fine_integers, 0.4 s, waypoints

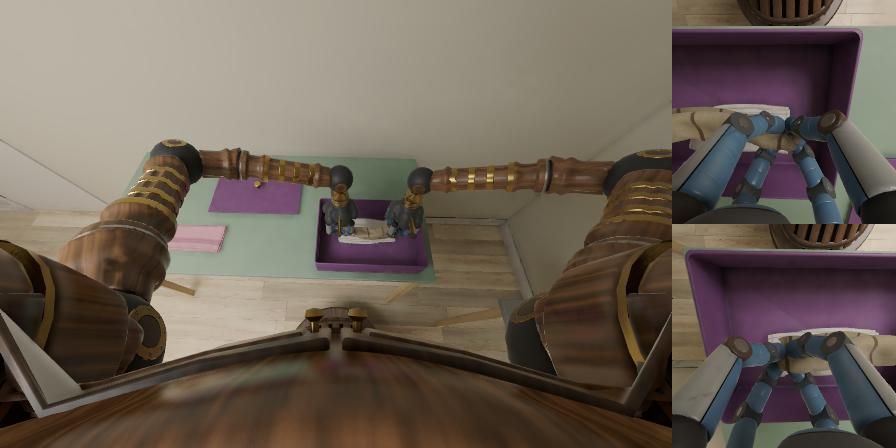R 496 -247 968, -12 4 -99, 72 69 -6, 4, tips 0 -10 175, 16 0 174, 0 14 173, -8 1 174. L 503 -22 968, -12 -3 -99, -68 73 6, 7, tips 0 14 177, 12 1 177, -1 -13 177, -12 1 177. Base. Head 0 62. Camera 102 -2 1785, 46 0 -89, 0 -100 0
49649,-24719,96831,-11918,-27721,144,441,0,-986,17484,1566,11,17363,-9,1414,17283,-822,129,17373,50344,-2155,96841,11073,-28064,-259,729,0,1420,17745,1211,79,17676,-62,-1270,17683,-1207,122,17740,0,0,0,-4,10833

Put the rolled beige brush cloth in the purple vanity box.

48290,-26260,86789,-11732,-27324,407,0,0,256,16681,-217,46,16264,-8,-104,16343,1125,-48,16036,49008,-3731,86778,10865,-27624,-432,39,0,-254,16699,-1356,44,15978,8,1244,15969,1432,-45,16004,2,5,1,16,10833
